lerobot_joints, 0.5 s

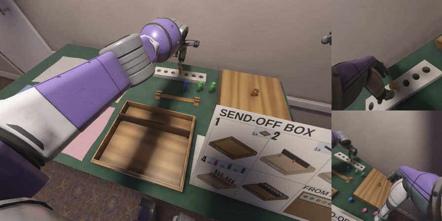R joints 114 57 -47 125 -103 108 -122, 447 -209 1169, 0 0 -100, 100 0 0, 96, tips 15 -12 123, 21 106 124, 4 106 125, -13 107 122. L joints 102 2 -62 16 47 -49 21, 759 133 876, -1 0 -100, -100 -6 1, 44, tips 15 -17 124, 24 -76 125, 6 -76 125, -10 -40 66. Torso joints 422. Base. Head 18 55. Camera 158 22 1293, 54 18 -82, 31 -95 0
{"right_j1.pos": 114.0, "right_j2.pos": 57.1, "right_j3.pos": -47.2, "right_j4.pos": 125.0, "right_j5.pos": -102.8, "right_j6.pos": 107.6, "right_j7.pos": -121.9, "right_grip.pos": 100, "right_thumb_x.pos": 14.9, "right_thumb_y.pos": -12.0, "right_thumb_z.pos": 123.1, "right_index_x.pos": 21.1, "right_index_y.pos": 105.6, "right_index_z.pos": 124.2, "right_middle_x.pos": 3.9, "right_middle_y.pos": 106.3, "right_middle_z.pos": 125.3, "right_ring_x.pos": -12.5, "right_ring_y.pos": 106.7, "right_ring_z.pos": 121.6, "left_j1.pos": 102.1, "left_j2.pos": 2.1, "left_j3.pos": -61.9, "left_j4.pos": 16.3, "left_j5.pos": 47.4, "left_j6.pos": -48.6, "left_j7.pos": 21.2, "left_grip.pos": 46, "left_thumb_x.pos": 15.0, "left_thumb_y.pos": -17.3, "left_thumb_z.pos": 124.3, "left_index_x.pos": 23.5, "left_index_y.pos": -76.4, "left_index_z.pos": 125.4, "left_middle_x.pos": 6.0, "left_middle_y.pos": -76.3, "left_middle_z.pos": 125.2, "left_ring_x.pos": -9.8, "left_ring_y.pos": -39.9, "left_ring_z.pos": 66.3, "t1.pos": 422.4, "forward.pos": 0.0, "left.pos": 0.0, "turn_left.pos": 0.0, "pan.pos": 18.0, "tilt.pos": 55.1}

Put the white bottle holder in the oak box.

{"right_j1.pos": 114.0, "right_j2.pos": 57.1, "right_j3.pos": -47.2, "right_j4.pos": 125.0, "right_j5.pos": -102.8, "right_j6.pos": 107.6, "right_j7.pos": -121.9, "right_grip.pos": 100, "right_thumb_x.pos": 14.9, "right_thumb_y.pos": -12.0, "right_thumb_z.pos": 123.1, "right_index_x.pos": 21.1, "right_index_y.pos": 105.6, "right_index_z.pos": 124.3, "right_middle_x.pos": 3.9, "right_middle_y.pos": 106.3, "right_middle_z.pos": 125.3, "right_ring_x.pos": -12.6, "right_ring_y.pos": 106.7, "right_ring_z.pos": 121.6, "left_j1.pos": 102.9, "left_j2.pos": 0.1, "left_j3.pos": -61.3, "left_j4.pos": 11.6, "left_j5.pos": 48.0, "left_j6.pos": -46.5, "left_j7.pos": 19.0, "left_grip.pos": 46, "left_thumb_x.pos": 15.2, "left_thumb_y.pos": -17.5, "left_thumb_z.pos": 124.8, "left_index_x.pos": 23.5, "left_index_y.pos": -76.4, "left_index_z.pos": 125.8, "left_middle_x.pos": 6.8, "left_middle_y.pos": -76.6, "left_middle_z.pos": 125.7, "left_ring_x.pos": -9.6, "left_ring_y.pos": -39.9, "left_ring_z.pos": 65.8, "t1.pos": 422.4, "forward.pos": 0.1, "left.pos": 0.0, "turn_left.pos": 0.0, "pan.pos": 18.0, "tilt.pos": 55.1}
